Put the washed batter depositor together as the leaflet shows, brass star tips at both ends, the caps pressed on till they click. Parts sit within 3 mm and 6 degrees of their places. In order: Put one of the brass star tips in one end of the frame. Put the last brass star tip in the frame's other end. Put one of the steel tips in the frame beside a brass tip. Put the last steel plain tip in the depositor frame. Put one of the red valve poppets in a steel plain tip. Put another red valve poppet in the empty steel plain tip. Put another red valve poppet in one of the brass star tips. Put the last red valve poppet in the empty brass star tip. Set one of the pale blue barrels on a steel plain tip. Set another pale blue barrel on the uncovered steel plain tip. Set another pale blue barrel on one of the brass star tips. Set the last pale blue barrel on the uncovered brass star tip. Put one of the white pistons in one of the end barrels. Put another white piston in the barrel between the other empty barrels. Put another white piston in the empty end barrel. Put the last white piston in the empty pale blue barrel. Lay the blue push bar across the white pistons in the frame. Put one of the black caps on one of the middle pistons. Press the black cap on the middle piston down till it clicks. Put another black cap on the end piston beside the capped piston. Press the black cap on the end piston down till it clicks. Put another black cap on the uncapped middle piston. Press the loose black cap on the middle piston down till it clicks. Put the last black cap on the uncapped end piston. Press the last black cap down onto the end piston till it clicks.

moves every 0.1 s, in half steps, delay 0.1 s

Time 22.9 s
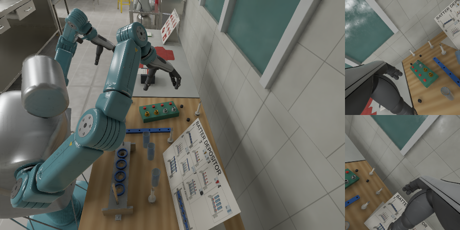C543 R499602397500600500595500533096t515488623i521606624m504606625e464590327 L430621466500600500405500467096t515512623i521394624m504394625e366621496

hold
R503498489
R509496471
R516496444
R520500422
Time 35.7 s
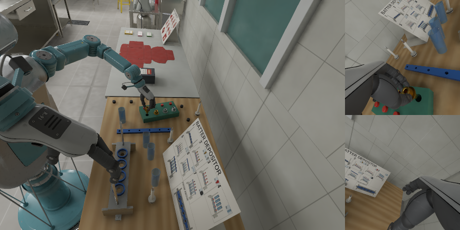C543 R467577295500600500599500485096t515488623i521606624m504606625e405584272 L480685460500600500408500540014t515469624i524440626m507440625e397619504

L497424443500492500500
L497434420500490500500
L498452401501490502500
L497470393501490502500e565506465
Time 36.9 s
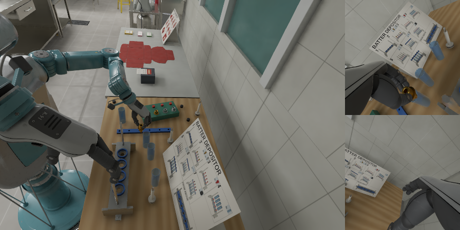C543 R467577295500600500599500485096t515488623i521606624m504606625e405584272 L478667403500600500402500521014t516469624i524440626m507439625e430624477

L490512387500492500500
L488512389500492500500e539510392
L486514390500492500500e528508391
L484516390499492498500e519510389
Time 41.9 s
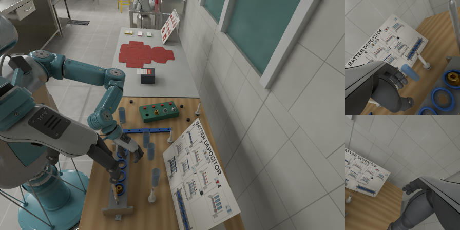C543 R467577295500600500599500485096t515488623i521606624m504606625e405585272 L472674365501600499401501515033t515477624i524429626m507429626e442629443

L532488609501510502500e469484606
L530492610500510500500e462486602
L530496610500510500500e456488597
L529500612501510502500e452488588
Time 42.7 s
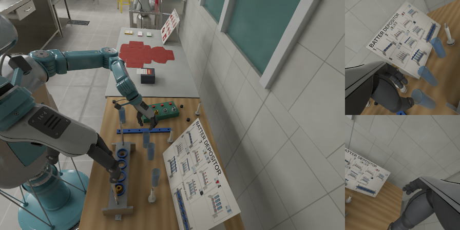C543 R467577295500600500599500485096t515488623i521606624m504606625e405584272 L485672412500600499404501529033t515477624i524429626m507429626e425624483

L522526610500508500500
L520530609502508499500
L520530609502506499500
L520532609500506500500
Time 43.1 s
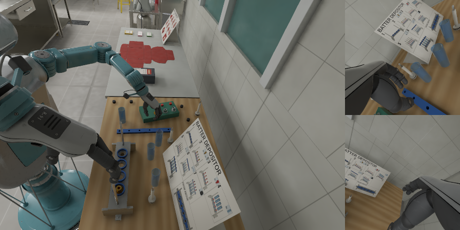C543 R467577295500600500599500485096t515488623i521606624m504606625e405584272 L489677435500600500406501535033t515477624i524429626m507429626e414622494

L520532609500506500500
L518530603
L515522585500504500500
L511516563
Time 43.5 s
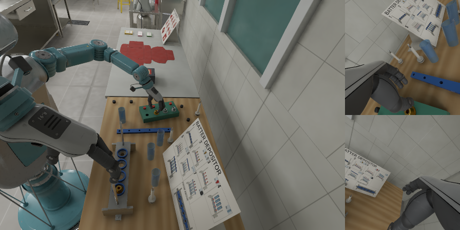C543 R467577295500600500599500485096t515488623i521606624m504606625e405584272 L493684457500600500408500539033t515477624i524429626m507429626e407622498

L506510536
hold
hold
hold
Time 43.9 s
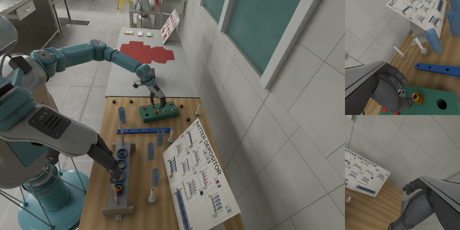C543 R467577295500600500599500485096t515488623i521606624m504606625e405584272 L494686466500600499408500540033t515477624i524429626m507429626e406623499

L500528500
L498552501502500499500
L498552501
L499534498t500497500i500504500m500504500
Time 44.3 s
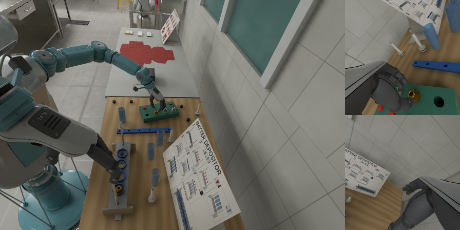C543 R467577295500600500599500485096t515488623i521606624m504606625e405584272 L494693466500600500408500540033t515477624i524429626m507429626e407625498

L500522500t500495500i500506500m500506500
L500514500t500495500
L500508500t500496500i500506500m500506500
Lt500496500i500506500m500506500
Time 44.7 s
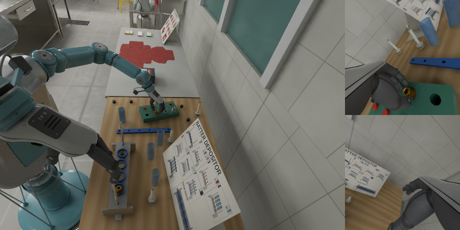C543 R467577295500600500599500485096t515488623i521606624m504606625e405584272 L494697466500600500408500540023t515473624i524435626m507434626e407627497

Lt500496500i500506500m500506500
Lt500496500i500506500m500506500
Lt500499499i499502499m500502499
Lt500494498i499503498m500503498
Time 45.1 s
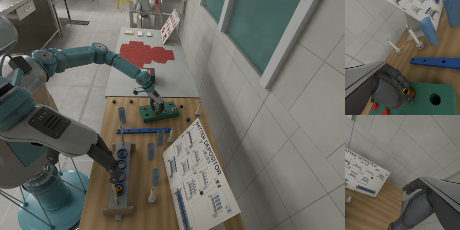C543 R467577295500600500599500485096t515488623i521606624m504606625e405584272 L494697466500600500408500540016t515471625i525440626m507440626e407627497

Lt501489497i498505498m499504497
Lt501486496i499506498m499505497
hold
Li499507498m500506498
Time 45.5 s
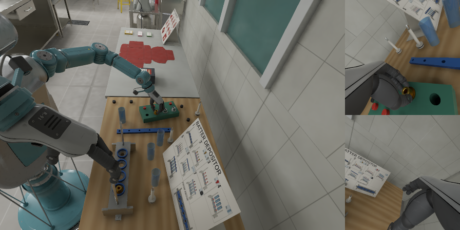C543 R467577295500600500599500485096t515488623i521606624m504606625e405584272 L494697466500600500408500540014t515469624i524440625m506440625e407627497

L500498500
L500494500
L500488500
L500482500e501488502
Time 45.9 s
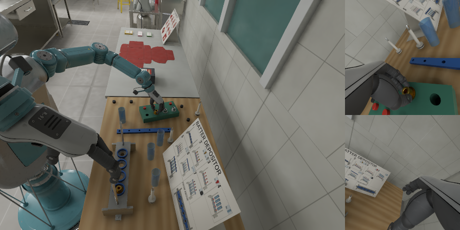C543 R467577295500600500599500485096t515488623i521606624m504606625e405584272 L494696466500600500408500540014t515469624i524440626m506440625e407627497

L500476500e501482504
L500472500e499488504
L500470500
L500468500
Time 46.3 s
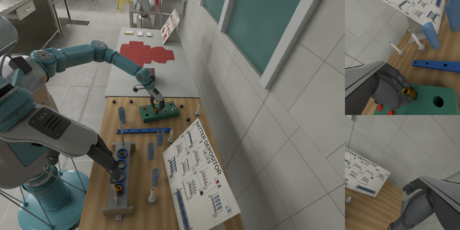C543 R467577295500600500599500485096t515488623i521606624m504606625e406585272 L494691466500600500408500540014t515469624i524440626m506440625e407624498

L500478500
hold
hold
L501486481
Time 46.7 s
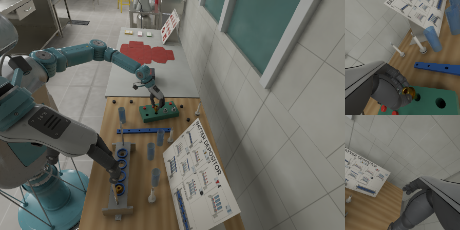C543 R467577295500600500599500485096t515488623i521606624m504606625e405585272 L494688466500600500408500540014t515469624i524440626m506440625e406623499

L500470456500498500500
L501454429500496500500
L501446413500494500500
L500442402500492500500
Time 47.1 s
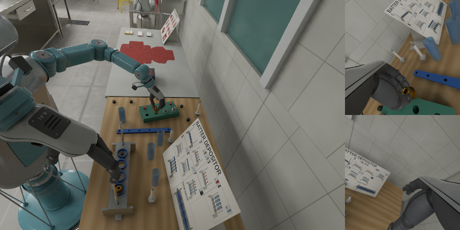C543 R467577295500600500599500485096t515488623i521606624m504606625e405585272 L494681456500600500408500538014t515469624i524440626m506440625e408622498

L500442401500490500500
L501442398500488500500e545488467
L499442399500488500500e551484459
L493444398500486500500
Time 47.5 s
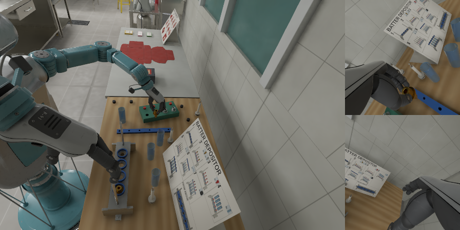C543 R467577295500600500599500485096t515488623i521606624m504606625e405584272 L494669435501600500405500531014t515469624i524440626m506440625e416621493

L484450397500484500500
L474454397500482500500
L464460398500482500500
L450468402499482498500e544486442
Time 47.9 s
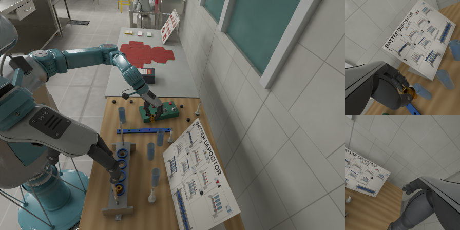C543 R467577295500600500599500485096t515488623i521606624m504606625e405584272 L490659413501600501402501519014t515469624i524440626m506440625e427618482

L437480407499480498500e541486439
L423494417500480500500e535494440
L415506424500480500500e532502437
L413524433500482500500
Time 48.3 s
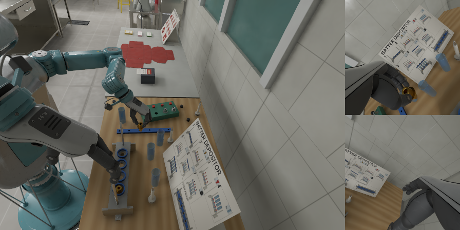C543 R467577295500600500599500485096t515488623i521606624m504606625e405584272 L476655395502600500400502505014t515469624i524440626m506440625e436616469

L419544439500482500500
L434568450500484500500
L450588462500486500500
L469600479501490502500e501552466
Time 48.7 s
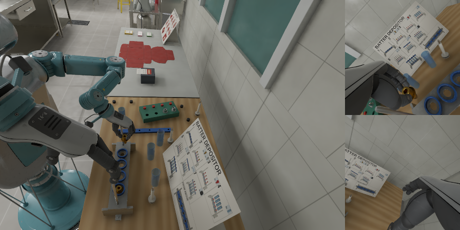C543 R467577295500600500599500485096t515488623i521606624m504606625e405584272 L461666383502600500400502493014t515469624i524440626m506440625e441621455

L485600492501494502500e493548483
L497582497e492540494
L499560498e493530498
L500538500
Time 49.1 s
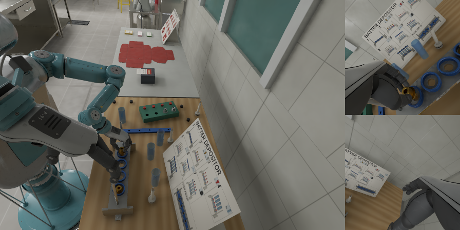C543 R467577295500600500599500485096t515488623i521606624m504606625e405584272 L458685381502600501401502489014t515469624i524440626m506440625e440632450

L500522500t500491498i499505498m500504498
L501510502t500497499i500502499m500502499
Lt500501500i500499500m500499500
L500500500t500501500i500498500m500499500
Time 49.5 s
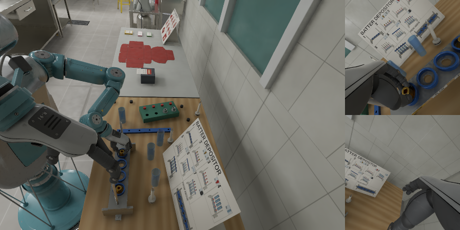C543 R467577295500600500599500485096t515488623i521606624m504606625e405584272 L458689381502600501401502489015t515470624i524440625m506440625e439635450

Lt500502500i500498500m500498500
Lt500502500i500498500m500498500
Lt501504500i500497500m500497500
Lt501505500
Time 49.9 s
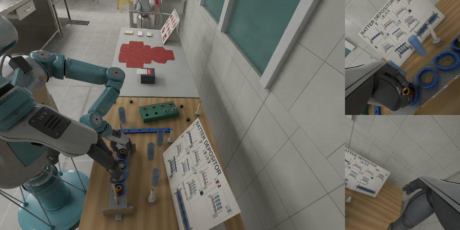C543 R467577295500600500599500485096t515488623i521606624m504606625e405584272 L458689381502600501401502489019t515471624i524437625m506437626e439635450

hold
Lt501505500
hold
Lt500503500
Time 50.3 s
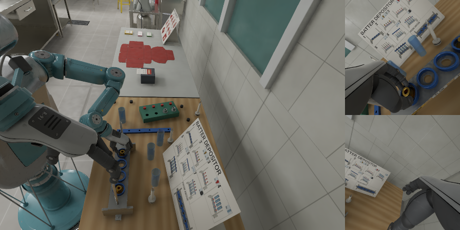C543 R467577295500600500599500485096t515488623i521606624m504606625e405585272 L458689381502600501401502489025t516475624i524436625m507435626e439635450

Lt500498500
Lt499496500
hold
hold
L501474502t500498500
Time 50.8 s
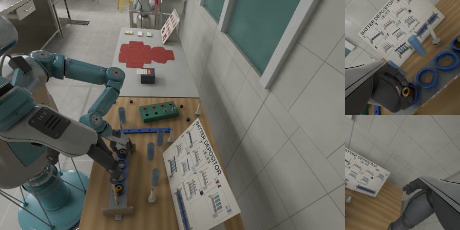C543 R467577295500600500599500485096t515488623i521606624m504606625e405585272 L458689381502600501401502489023t515474624i524435625m507435626e439635450

L505444503t500501501i500495500m500495500
L514422506t500504501i500494500m500494500
L527420513500502500500e507450517
L546434523t500503500
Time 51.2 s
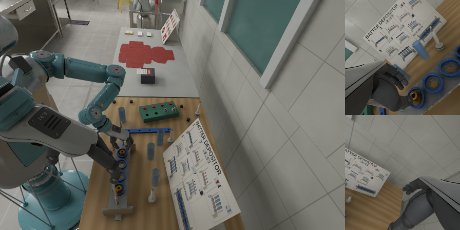C543 R467577295500600500599500485096t515488623i521606624m504606625e405585272 L459679381502600501401502489027t515474624i524432625m507432626e440630451

L565456532500504500500t500502500
L580484542500506500500
L591502552500508500500
L588516565500510500500
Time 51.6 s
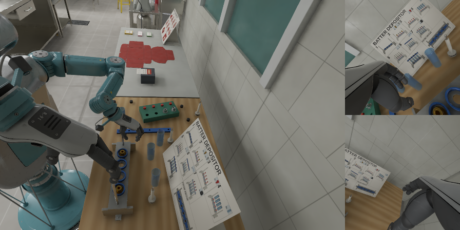C543 R467577295500600500599500485096t515488623i521606624m504606625e405585272 L472670388502600501400502492032t515477624i524430625m507429626e440623459

L577520576500512500500e473498559
L562522589498512499500e465494568
L547522597498514499500
L533524605500516500500
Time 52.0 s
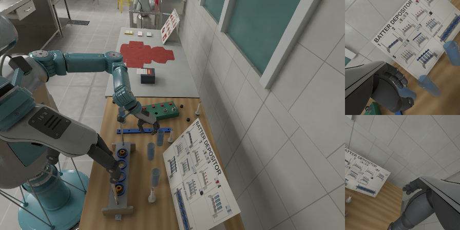C543 R467577295500600500599500485096t515488623i521606624m504606625e405584272 L488673403501600501400501500033t515477624i524429625m507429626e434622471

L525522607500518500500
L523522608500520500500
L523520608500520500500
L525520607500520500500
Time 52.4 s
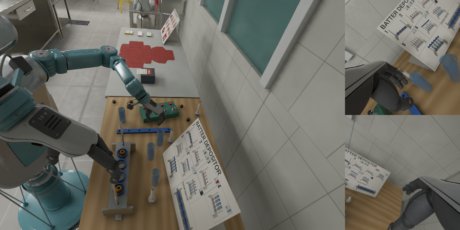C543 R467577295500600500599500485096t515488623i521606624m504606625e405584272 L494678425501600500401501513033t515477624i524429625m507429626e423623485

L529518606500520500500e467490532
L533518605500520500500
L533516605500520500500
L533518603501518502500
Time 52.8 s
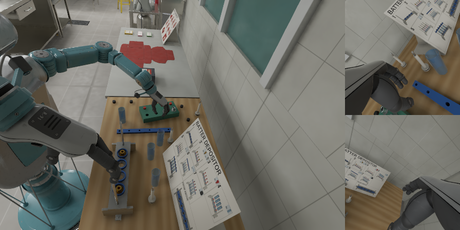C543 R467577295500600500599500485096t515488623i521606624m504606625e405584272 L500682447501600500404501527033t515477624i524429625m507429626e416621492

L533516597500516500500
L528514579500512500500
L520510559500508500500
L511506532
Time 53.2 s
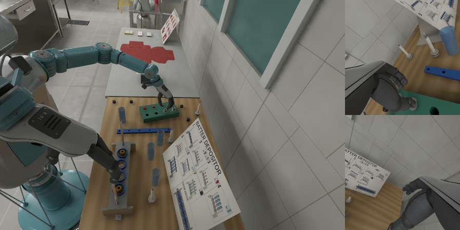C543 R467577295500600500599500485096t515488623i521606624m504606625e405584272 L507685467500600499407500538033t515477624i524429625m507429626e416623492

L505502511502502499500
hold
hold
hold
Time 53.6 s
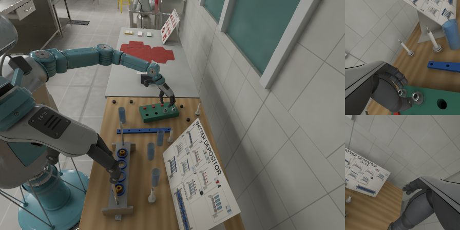C543 R467577295500600500599500485096t515488623i521606624m504606625e405584272 L508686472500600500408500540033t515477624i524429625m507429626e417624491

L498528501
L498554501
L500552500
L500534500t500497500i500503500m500504500
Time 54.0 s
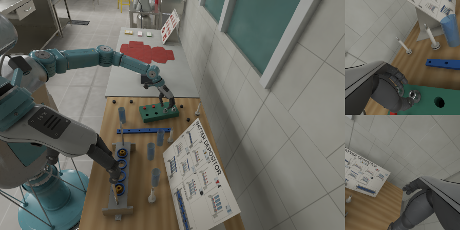C543 R467577295500600500599500485096t515488623i521606624m504606625e405584272 L508691472500600500408500540033t515477624i524429625m507429626e418627490

L499520498t500495500i500505500m500506500
L500516500t500495500i500505500
L500508500t500495500i500505500m500506499
Lt500496500i500505500m500506500
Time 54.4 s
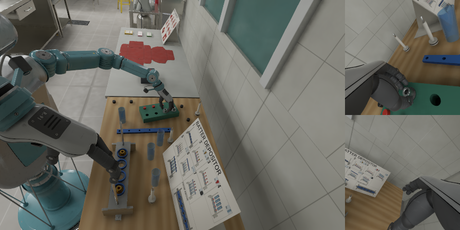C543 R467577295500600500599500485096t515488623i521606624m504606625e405584272 L508697472500600500408500540024t515473624i524434625m507434626e418629488

Lt500496500i500505500m500506500
L500500500t500496500i500506500m500505500
Lt500501500i500506500m500500499
Lt500498500i499501500m500502499
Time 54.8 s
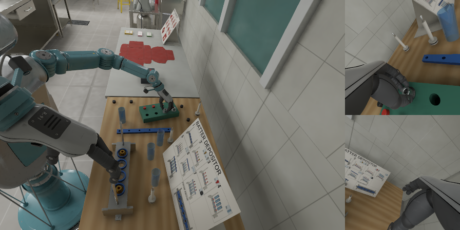C543 R467577295500600500599500485096t515488623i521606624m504606625e405584272 L508697472500600500408500540016t515470625i524439626m507439626e418629489

Lt501492498i499502499m500504498
Lt501487496i499503498m499507498
Lt501489497i499504498m499506498
hold
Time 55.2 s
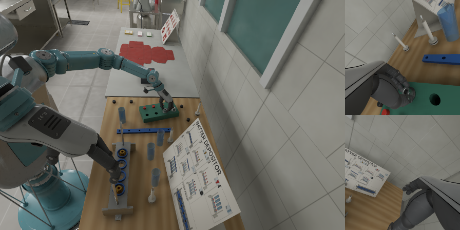C543 R467577295500600500599500485096t515488623i521606624m504606625e405584272 L508697472500600500408500540015t515470625i524440626m507440625e418629488

L500498500
L500496500
L500488500
L500480500e499484504
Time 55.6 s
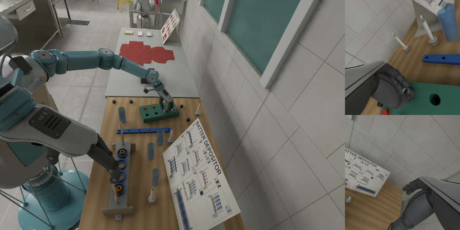C543 R467577295500600500599500485096t515488623i521606624m504606625e405584272 L508697472500600500408500540015t515469624i524440625m506440626e418629489

L500476500t500489497i499505499
L500472500
L500470500
L500468500
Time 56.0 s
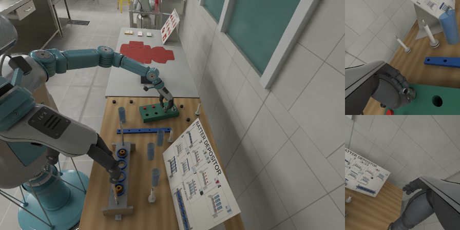C543 R467577295500600500599500485096t515488623i521606624m504606625e405584272 L508692472500600500408500540014t515469624i524440626m506440626e418626490

L500478500t501488497i499506498m500506498
hold
hold
Lm500507497
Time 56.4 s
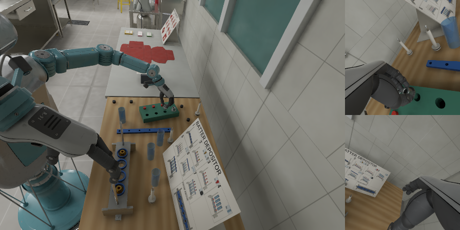C543 R467577295500600500599500485096t515488623i521606624m504606625e405584272 L508688471500600500408500540014t515469624i524440626m506440626e417625491

hold
L497494490
L490482472500498500500
L483468447500496500500
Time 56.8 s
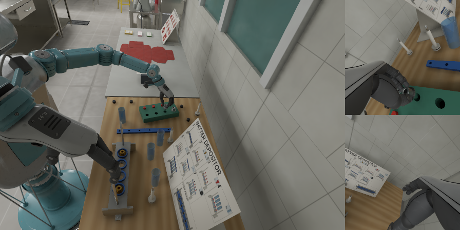C543 R467577295500600500599500485096t515488623i521606624m504606625e405584272 L508688471500600500408500540014t515469624i524440626m506440626e417624491

L474458422500494500500t501487496
L471456409500492500500
L469454403500492500500
L467454401499490498500e509480495
